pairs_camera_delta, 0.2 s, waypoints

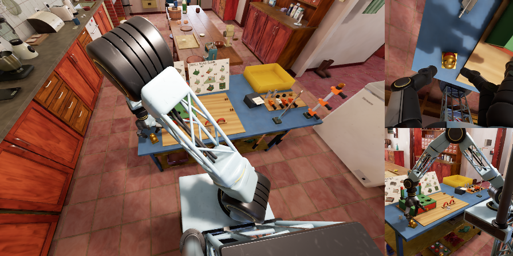R -287 37 909, 0 58 82, 85 -43 30, 54, tips 0 -40 176, 30 124 157, 0 37 178, -30 125 157. Base. Camera 860, 0 -57 -82

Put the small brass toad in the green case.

position x=+2 y=+6 z=+6 rotation rx=+0.0 ry=+0.3 rz=+0.4 grip=+1 thumb thumb_x=+0 thumb_y=+0 thumb_z=+0 index index_x=+0 index_y=+0 index_z=+1 middle middle_x=+0 middle_y=+0 middle_z=+0 | base forward=+0 left=+0 turn_left=+0.0
